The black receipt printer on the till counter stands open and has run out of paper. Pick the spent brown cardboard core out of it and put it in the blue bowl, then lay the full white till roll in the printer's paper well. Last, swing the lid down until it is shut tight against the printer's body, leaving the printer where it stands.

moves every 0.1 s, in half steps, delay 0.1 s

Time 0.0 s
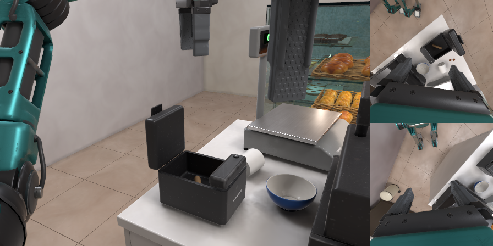C521 R519515293500600500477500597094e493481227 L501518401500600500478500598094e438491375

hold
L500504502500504500500
L501512504500510500494
L502522508498518500500
L505532511498526499496
L506538515498532499500
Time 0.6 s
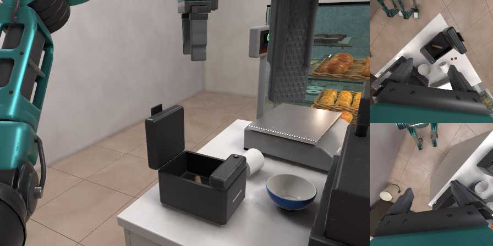C521 R519515292500600500477500597094e493481227 L501521402500600499488501599085e437492377

L504540516498536499496
L506540515498536499500
L506540515498536499496
L505540513498536499500
L503540514498536500496
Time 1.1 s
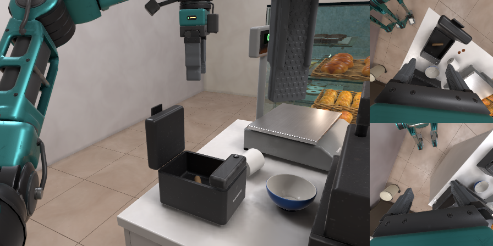C521 R519515293500600500477500597094e493481227 L503532406501600497522503598076e436499383

L503540514498536500500
L505540513498536499495
L505540513498536499500
L503542514498536499496
L503540514496536499500
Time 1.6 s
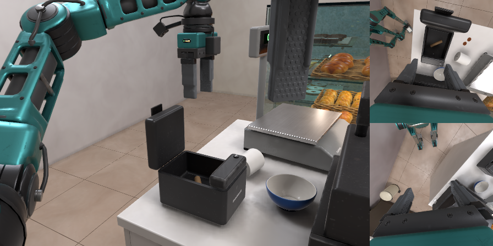C521 R519515293500600500477500597094e493481227 L504543410500600494554505584064e436505389

L503540514498536499496
L505540511498536499500
L505540511498536499496
L503540512498536499500
L503542512498536500496
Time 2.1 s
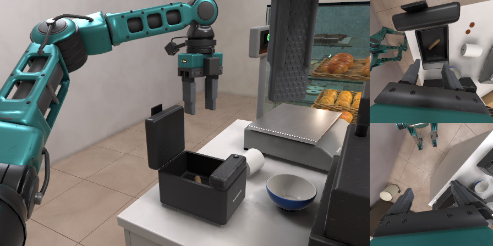C521 R519515293500600500477500597094e493481227 L505554414499600492580506560055e437512393

L503542512498536500500
L505542511498536499495
L505542511498536499500
L503540512498536499496
L503540512498534499500
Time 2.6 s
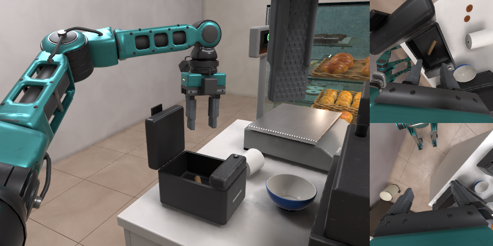C521 R519515293500600500477500597094e493481227 L506566417496599491595507529043e439517395

L502542510498534499497
L502538508498532499500
L502532508498528499500
L502524508498522500500
L501518504500516500500
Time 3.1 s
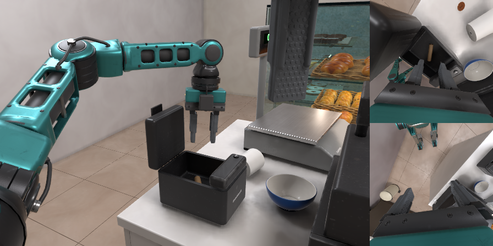C521 R519515293500600500477500597094e493481227 L506576419494599489600506500039e441521397

L502510501500508498500
hold
hold
L500502500
L498516499
L493534498502500500500
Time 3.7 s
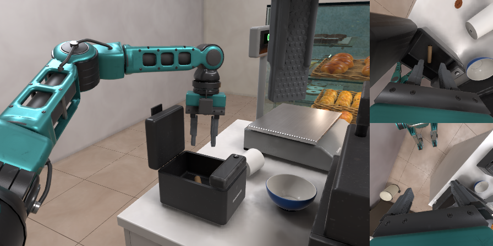C521 R519515293500600500477500597094e493481227 L507578420494599489600505494039e442522397

L491554498
L491566496502500500500
L491572496
L493572496
L495562495
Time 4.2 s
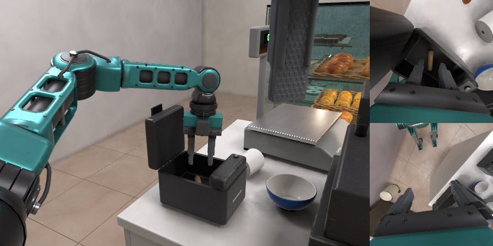C521 R519515293500600500477500597094e493481227 L504593419494599491600505494039e439528399

L497552495500500500496
L497538497
L498526499
L500514498502500500496
hold
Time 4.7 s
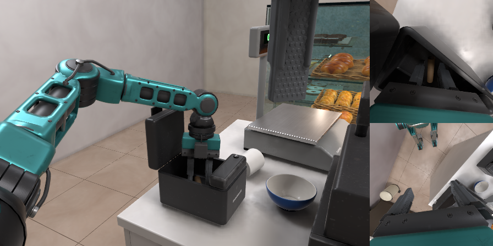C521 R519515293500600500477500597094e493481227 L503606418494599491600505494035e439532400

L500500500500500500496
hold
L500498500500500500496
hold
L500500500500500500496
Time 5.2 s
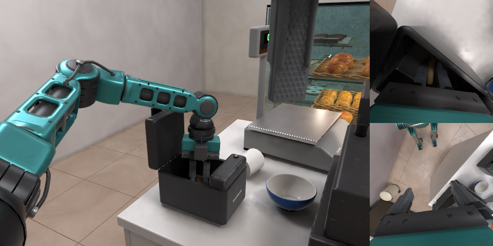C521 R519515293500600500477500597094e493481227 L503607418494599491600506494023e439532400

hold
L500500500500500500496
hold
L500496500500500500496
L502482501
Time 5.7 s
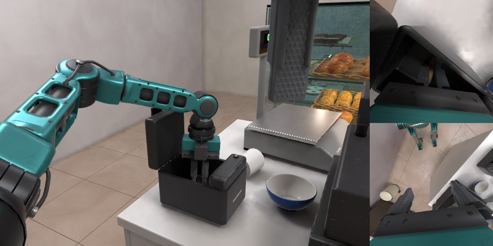C521 R519515293500600500477500597094e493481227 L503607418494599492600506494017e439532400

L503460503500500500496
L505432505500500498500e497476495
L510412508501502496505
L524404505504502493500
L538404497507502488500
